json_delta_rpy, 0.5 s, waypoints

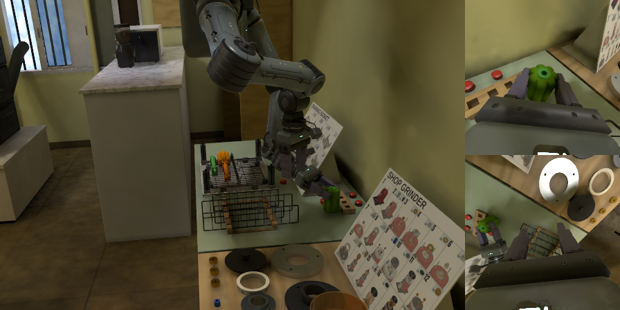R 251 -308 249, 0 0 -100, -61 -80 0, 58. L 378 -102 85, 79 -50 -37, -53 -85 0, 51. Base. Camera 249 -1535 742, -13 93 -34, 99 13 -4

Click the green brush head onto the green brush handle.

{"right": {"position": {"x": -2.8, "y": 8.2, "z": -3.4}, "rotation": {"roll": 0.3, "pitch": 0.3, "yaw": -0.5}, "grip": 0.19}, "left": {"position": {"x": -44.2, "y": 29.7, "z": 65.1}, "rotation": {"roll": -8.3, "pitch": 12.8, "yaw": 5.6}, "grip": 0.44}, "base": {"forward": -0.1, "left": 0.0, "turn_left": 0.0}}
